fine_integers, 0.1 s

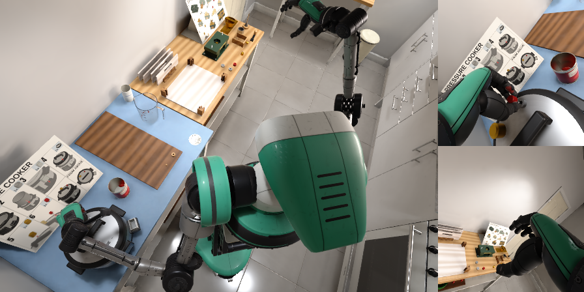R 519 -147 1506, 47 18 -86, 81 30 51, 77, tips 15 1 124, 21 92 126, 4 93 125, -13 93 121, -27 93 108. L 66 649 1034, 3 5 -100, -87 -50 -5, 9, tips 15 -34 124, 21 -58 125, 4 -57 126, -12 -52 122, -28 -54 109. Base. Camera -162 290 1986, 43 -19 -88, -18 -98 13
51886,-14667,150593,15772,22807,6202,7654,1463,100,12446,2124,9238,12554,440,9271,12549,-1261,9270,12150,-2747,9274,10793,6625,64894,103398,-26662,15427,-61,870,1455,-3390,12417,2089,-5827,12518,409,-5693,12565,-1243,-5165,12152,-2772,-5364,10933,0,0,0

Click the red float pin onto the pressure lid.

51880,-14646,150596,15772,22807,6203,7599,1468,107,12448,2120,9211,12549,444,9273,12545,-1252,9205,12198,-2764,9411,10778,6622,64912,102769,-26620,15407,53,0,1465,-4699,12020,2062,-5064,12211,480,-5019,12305,-1243,-5216,12150,-2767,-5360,10934,-3,-4,3
